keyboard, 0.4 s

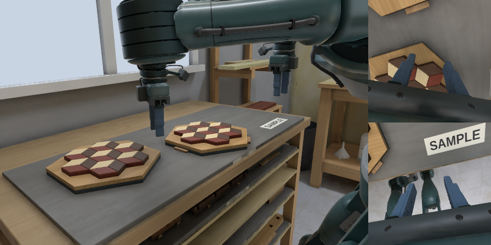R 325 161 910, 1 100 0, 67 -1 75, 51. L -76 209 672, 0 100 0, 32 0 -95, 51. Base. Camera 314, -1 28 96, 100 2 0

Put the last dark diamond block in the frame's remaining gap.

esc
